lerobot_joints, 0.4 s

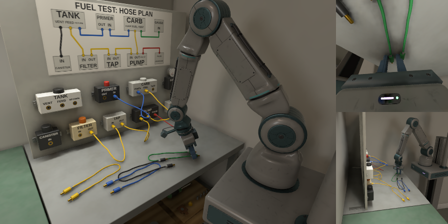R joints -9 36 -9 132 -21 30 154, 367 -54 15, -25 -28 -93, 73 -68 0, 22. Torso joints 599. Camera 2 610 509, 57 -73 -37, -78 -63 4
{"j1.pos": -9.1, "j2.pos": 35.9, "j3.pos": -9.0, "j4.pos": 132.0, "j5.pos": -21.5, "j6.pos": 29.6, "j7.pos": 154.4, "grip.pos": 20, "t1.pos": 598.8}

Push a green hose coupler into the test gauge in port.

{"j1.pos": -9.2, "j2.pos": 36.1, "j3.pos": -9.2, "j4.pos": 132.2, "j5.pos": -21.6, "j6.pos": 28.8, "j7.pos": 154.5, "grip.pos": 0, "t1.pos": 598.7}
